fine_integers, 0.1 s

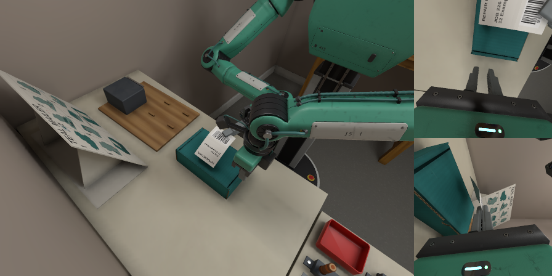R 571 -156 140, 91 -37 -19, 20 -1 98, 0. L 648 -38 141, 0 -1 -100, -100 3 0, 19. Base. Camera 956 38 626, -53 -36 -77, -63 78 6
57112,-15576,13953,14917,10765,8063,27,64769,-3840,14072,21865,-22491,91,1945,0,0,0

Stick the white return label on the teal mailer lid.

57569,-15563,12476,14913,10768,8060,24,64865,-8314,13384,21874,-22477,91,1945,-4,6,-3
